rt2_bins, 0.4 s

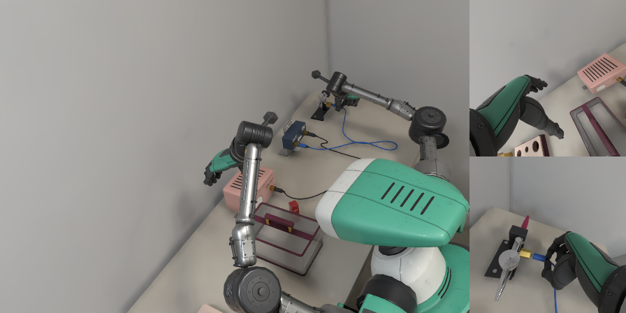R 568 -664 44, 21 -5 -98, -23 -97 0, 0, tips 17 37 106, 20 52 108, 7 45 62, -10 42 56, -22 42 51. L 564 49 279, 0 0 -100, -100 0 0, 96, tips 15 12 123, 21 -106 124, 4 -106 125, -13 -107 122, -28 -104 102. Base. Camera -14 691 1053, 51 -59 -62, -83 -53 -17

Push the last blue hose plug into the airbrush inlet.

0 134 130 128 128 128 124 254 128 128 128 128 128 128 128 128 128 128 128 128 128 128 128 128 128 128 128 128 128 0 128 128 128 128 128 128 128 128 128 128 128 128 128 128 128 128 128 128
